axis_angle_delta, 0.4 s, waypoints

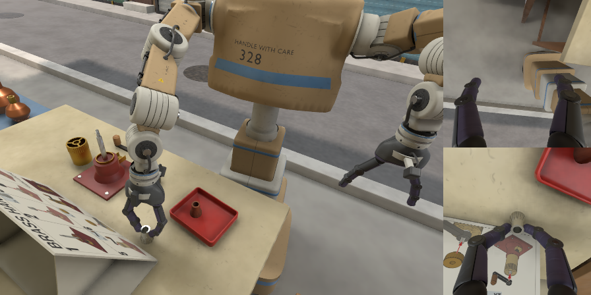R 564 -166 838, 19 0 -98, -1 100 0, 19, tips 0 -18 146, 0 18 147. L 338 331 955, 0 0 -100, 0 -100 0, 126, tips 0 75 146, 0 -74 147. Base. Camera 842 93 1368, -76 -23 -61, -33 94 6

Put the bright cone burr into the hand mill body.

right position: 0.0 0.0 0.0; gripper: 0.3; thumb: 0.0 0.9 -0.3; index: 0.0 -1.2 -0.5
left position: 0.0 -0.1 0.0; rotation: 0.75 -0.66 0.10 0.1
base: 0.0 0.1 0.0
